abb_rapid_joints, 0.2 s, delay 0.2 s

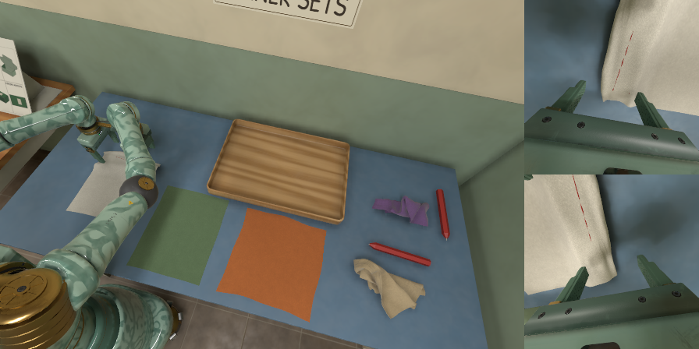R joints 72 3 -58 53 90 -117 -9, 600 -68 52, -1 -1 -100, 100 -2 -1, 88. L joints 75 10 -69 62 97 -111 -9, 588 74 53, 1 -1 -100, -100 2 -1, 88. Torso joints 286. Base. Camera 118 -584 874, 53 7 -85, 22 -97 5
T_ROB_R: MoveAbsJ [72.5,3.2,-58.2,52.5,89.7,-117.0,-9.5], vmax, fine, tool0;
T_ROB_R: g_MoveTo 88.1;
T_ROB_L: MoveAbsJ [75.0,10.1,-68.7,61.8,97.0,-110.9,-8.7], vmax, fine, tool0;
T_ROB_L: g_MoveTo 88.4;
Set_torso [285.6];
Set_base [0.0,0.0,0.0];

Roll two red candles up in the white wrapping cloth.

T_ROB_R: MoveAbsJ [68.0,8.9,-59.5,68.0,94.1,-122.6,1.5], vmax, fine, tool0;
T_ROB_R: g_MoveTo 110.0;
T_ROB_L: MoveAbsJ [73.8,11.0,-70.3,68.0,98.1,-112.6,-2.7], vmax, fine, tool0;
T_ROB_L: g_MoveTo 110.0;
